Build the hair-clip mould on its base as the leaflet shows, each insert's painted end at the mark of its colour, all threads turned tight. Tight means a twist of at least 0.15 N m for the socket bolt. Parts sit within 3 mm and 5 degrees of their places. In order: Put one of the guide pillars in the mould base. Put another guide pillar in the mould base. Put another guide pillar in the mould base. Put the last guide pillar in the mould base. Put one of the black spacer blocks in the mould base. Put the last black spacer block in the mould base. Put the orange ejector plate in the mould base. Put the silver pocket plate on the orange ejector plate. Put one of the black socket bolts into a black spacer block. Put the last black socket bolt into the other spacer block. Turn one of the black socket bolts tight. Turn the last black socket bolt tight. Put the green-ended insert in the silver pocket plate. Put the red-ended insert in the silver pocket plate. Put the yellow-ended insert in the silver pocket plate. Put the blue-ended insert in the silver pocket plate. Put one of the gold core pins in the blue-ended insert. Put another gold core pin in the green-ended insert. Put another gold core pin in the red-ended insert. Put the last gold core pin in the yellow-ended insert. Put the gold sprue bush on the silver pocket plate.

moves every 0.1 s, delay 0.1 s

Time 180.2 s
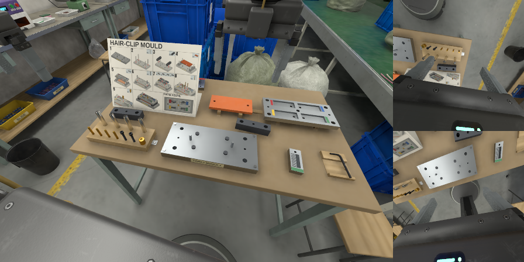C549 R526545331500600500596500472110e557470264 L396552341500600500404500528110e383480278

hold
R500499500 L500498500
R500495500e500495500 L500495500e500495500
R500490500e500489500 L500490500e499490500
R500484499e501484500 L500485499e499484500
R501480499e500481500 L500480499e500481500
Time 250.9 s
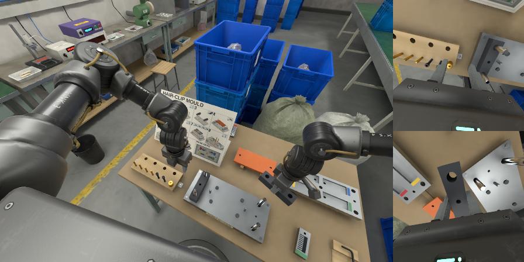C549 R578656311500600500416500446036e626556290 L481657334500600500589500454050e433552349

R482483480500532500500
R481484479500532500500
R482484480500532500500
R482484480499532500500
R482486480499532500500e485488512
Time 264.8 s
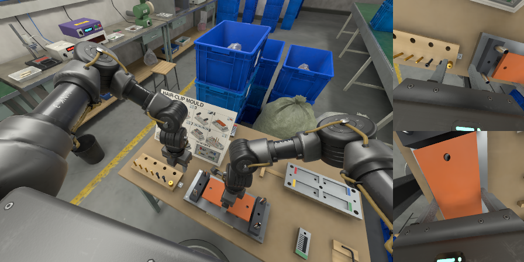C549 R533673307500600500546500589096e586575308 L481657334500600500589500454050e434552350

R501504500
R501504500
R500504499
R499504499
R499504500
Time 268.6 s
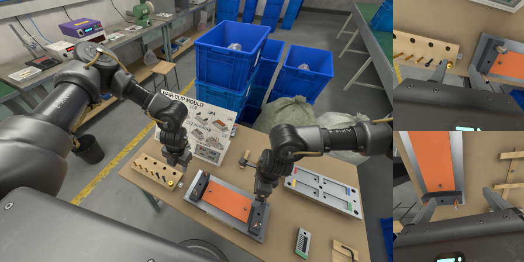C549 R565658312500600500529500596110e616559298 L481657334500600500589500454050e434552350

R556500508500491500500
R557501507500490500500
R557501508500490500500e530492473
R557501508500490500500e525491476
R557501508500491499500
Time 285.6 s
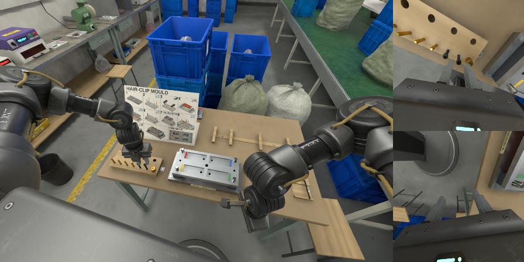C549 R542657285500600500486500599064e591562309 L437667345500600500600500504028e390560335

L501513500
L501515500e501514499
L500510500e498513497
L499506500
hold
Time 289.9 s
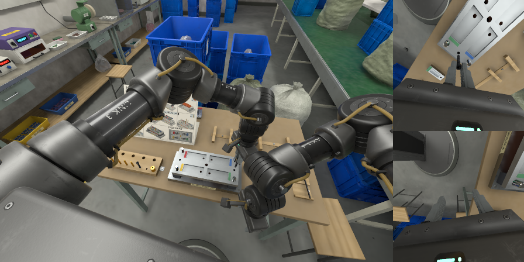C549 R542656285500600500486500599064e591561309 L544648337500600500470500596012e488552336

hold
L500500499
hold
hold
hold
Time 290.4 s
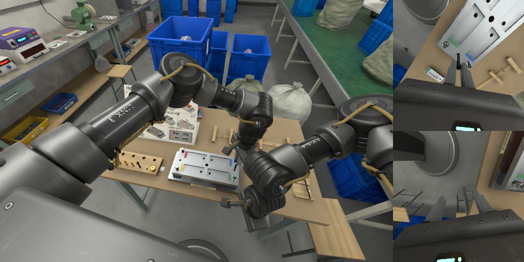C549 R542657285500600500486500599064e591561309 L544649337500600500470500595012e488553336

L498500500
L499500500
hold
hold
hold
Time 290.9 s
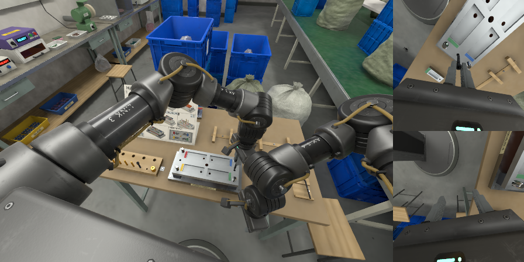C549 R542657285500600500486500599064e591561309 L543649337500600500470500596012e488553336

L500500500
L501501500
L501502499
L501504499
L500505500
L500506500
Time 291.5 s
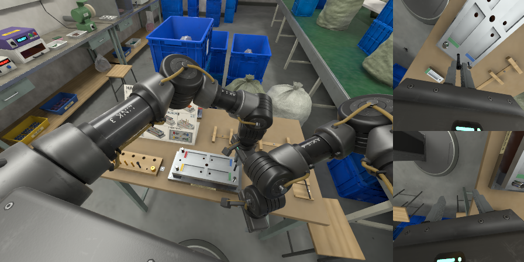C549 R542657285500600500486500599064e591561309 L544650337500600500470500595012e489554336

L500506500
L500506499
L500506500
L500506500
L500505500
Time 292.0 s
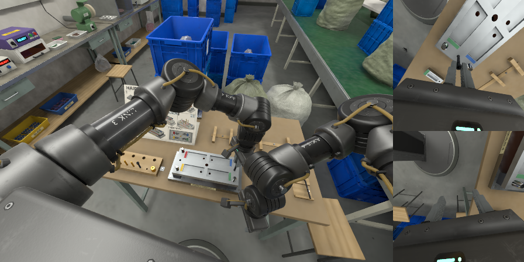C549 R542657285500600500486500599064e591561309 L544654337500600500470500596012e489557336

L499505500
L499506500
L500506500
L500506500
L500505500
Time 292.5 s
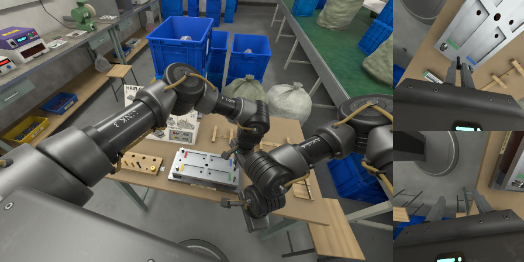C549 R542657285500600500486500599064e591561309 L544657337500600500470500596012e490559335

L500505500
L500505500
L500506500
L500506500
L500506500
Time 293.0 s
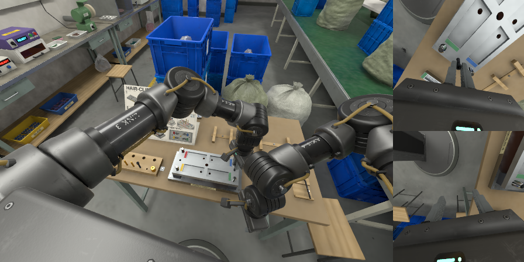C549 R542657285500600500486500599064e591561309 L544660337500600500470500595012e490561335

L500506500
L500506500
L500505500
L499505500
L499506499
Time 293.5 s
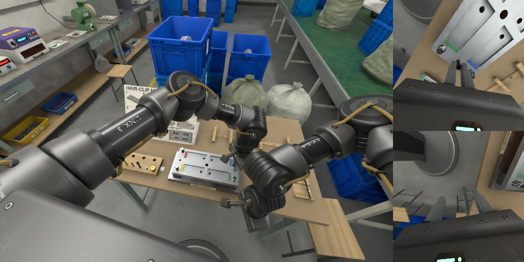C549 R542657285500600500486500599064e591561309 L544663337500600500470500596012e490563334

L500506499
L500506500
L500505500
L500505500
L500505500
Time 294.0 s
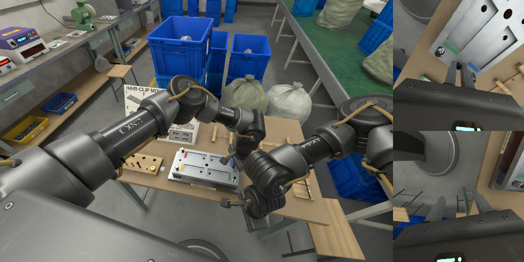C549 R542657285500600500486500599064e591561309 L544666337500600500470500595012e491566334

L500504500
L500502500
hold
hold
L500501500500500500516
hold
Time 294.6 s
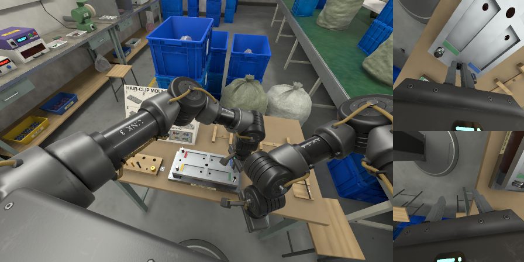C549 R542657285500600500486500599064e591561309 L544667337500600500470500595014e491566334

hold
hold
L500494500
L500477500e497482504
L495462500e492468509
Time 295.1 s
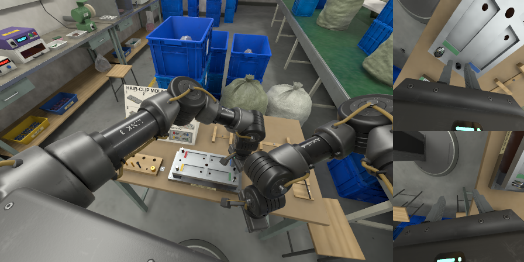C549 R542657285500600500486500599064e591561309 L544664337500600500470500596028e490564334

L482459502
L466467503
L453482504
L443495506
L440503506
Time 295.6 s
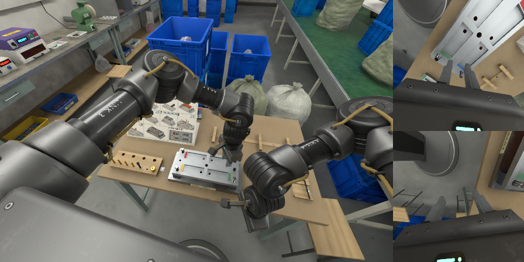C549 R542657285500600500486500599064e591562309 L526651339500600500470500595028e472553344

L441503505e447497516
L442503504e448496513
L443502504e447497509
L442503505e445498506
L441503505e444499502
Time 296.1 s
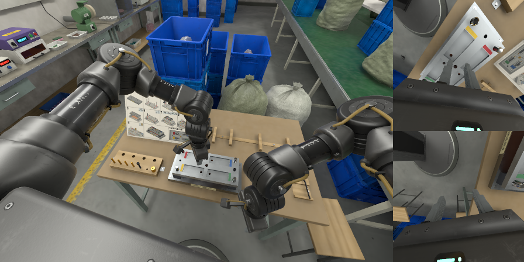C549 R542657285500600500486500599064e591562309 L495652341501600500470500595028e443552350

L441503505e444497499
L442503505
L442503505
L442503505
L442503505
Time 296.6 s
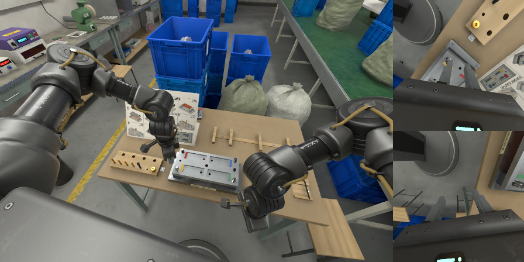C549 R542658285500600500486500599064e591562309 L465654343500600500470500595028e414552346

L441503505e447497481
L442503505e447499477
Re500501500 L444505505e446508472
L446513504
L454521504
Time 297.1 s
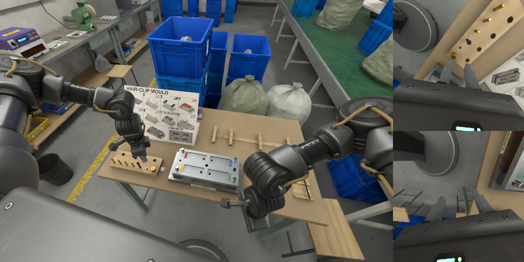C549 R542657285500600500486500599064e591562309 L436657346500600500470500596028e386554333

L472528503
L490527502
L499517500
L501505500
hold
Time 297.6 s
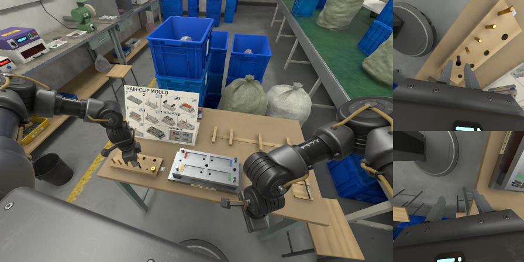C549 R542657285500600500486500599064e591562309 L428667346500600500470500596028e382560330

hold
hold
L502507501
L503513501
L502514501
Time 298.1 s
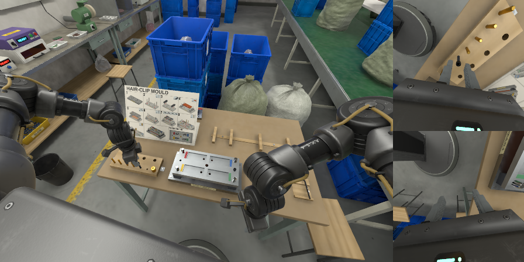C549 R542657285500600500486500599064e591562309 L429670347500600500470500595028e384562331

L500510500
L500506500
hold
hold
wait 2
L500499499500500500472
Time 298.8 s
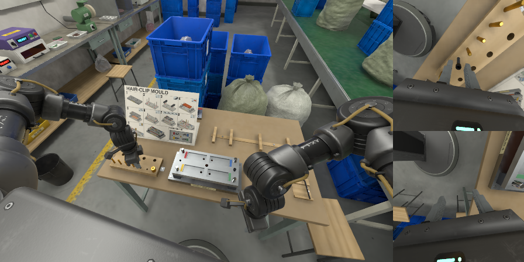C549 R542657285500600500486500599064e591562309 L429673347500600500470500596028e384563331

hold
L500500500
hold
hold
hold
R500499510500494500464 L500494500
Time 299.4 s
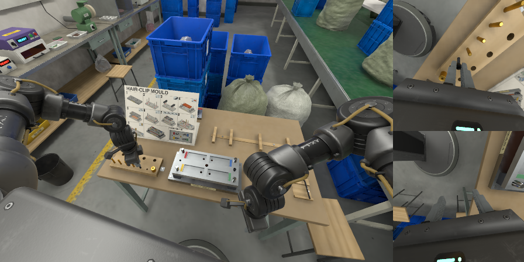C549 R542657285500600500486500599064e591562309 L429673347500600500470500595012e384563331

R501497521500488500500 L500488500
R502496528500484500500 L500483500
R502496530500482500500 L500479500e497486499
R501495532500481500500 L502471500500499500500e497481499
R501495532501482500500 L506464500
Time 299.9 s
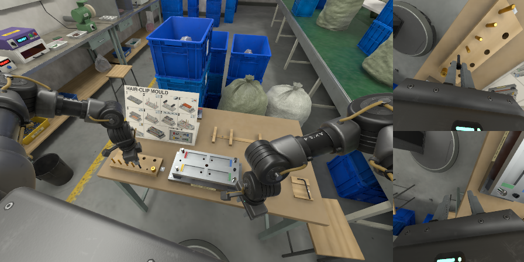C549 R543656297500600500463500593028e595558308 L429665347500600500470500595012e382557330

R502496531501482500500 L519464501500497500500
R502496531500481500500 L534468501500495500500
R502496532500481500500e496488502 L546475502499494501500
R502496532500481500500 L551481503499493501500
R502496532500481500500 L552485503500492500500e547488524
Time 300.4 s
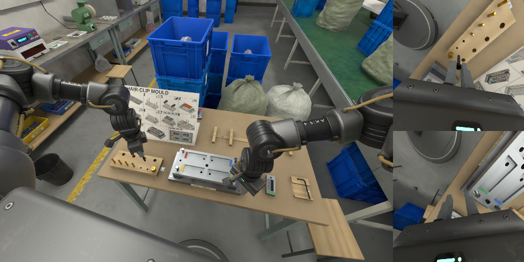C549 R543654314500600500434500575028e594552309 L444649348500600500463500593012e394550338

R502495531500482500500 L552485502500492499500e545490520
R501495531501482500500 L552485502500493499500e546491517
R501498531501481500500 L551487502500493500500e547494515
R501505531500481500500 L549494503500493500500e549498512
R502515529500483500500 L545506502500493500500e545506510
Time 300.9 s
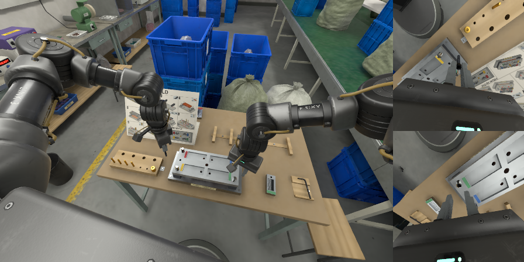C549 R544652330501600500413500550028e590549310 L470641349500600500451500587012e419545347

R501524518500489500500 L528519501e530515506
R500525509 L512523501e514516503
R499518501501499500500 L500518499500500499500
L498507499
hold
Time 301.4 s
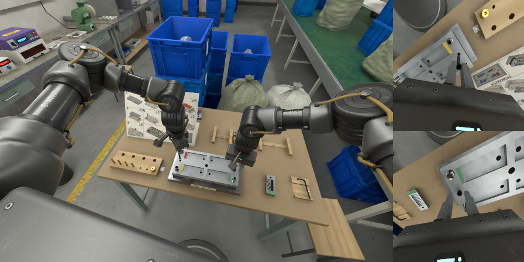C549 R544662337500600500407500538028e586556311 L480650349500600500447500585012e427552349

hold
hold
hold
R499501500499500500494
R499503501 L500500500
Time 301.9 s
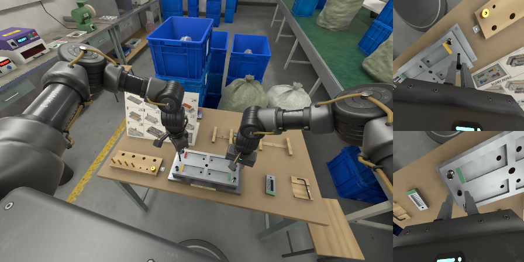C549 R544662337500600501407500538028e586556311 L480650350500600500447500585012e426552349

R499505501
R499506502 L501502500
R500506501 L500504500
R500506500 L500506500
R500505500 L500506500
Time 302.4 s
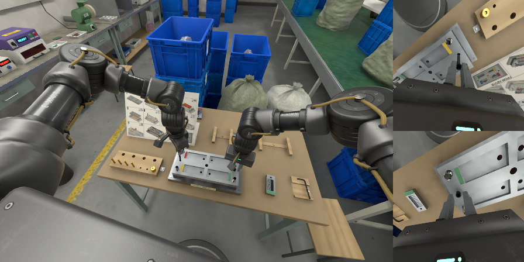C549 R544665337500600500407500538022e585558311 L480651350500600500447500585012e427553349

R499505500 L500506500
R500505500 L500505500
R500506500 L500505500
R500504500 L500506500
R500502499 L500506500
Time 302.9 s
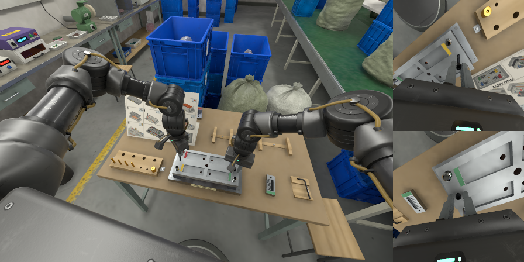C549 R544667337500600500407500538022e584561311 L480654350500600500447500585012e427555349

L500506499
L500506499
L500506500
L500505500
L500505500
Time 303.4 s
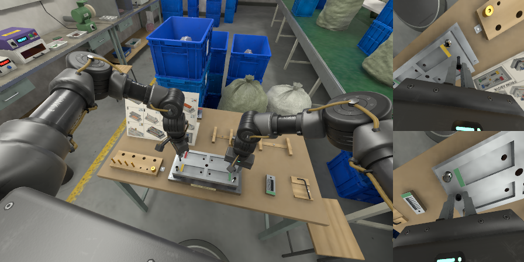C549 R544668337500600500407500538022e584561311 L480657350500600500447500585012e428558349

L500506500
L500506500
L500506500
L500505500
L500506500
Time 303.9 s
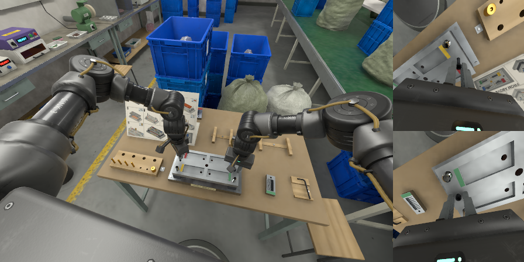C549 R544668337500600500407500538022e585561311 L480660350500600500447500585012e428560349

L500506500
L500506500
L501505500
L501505500
R500500500 L500506499
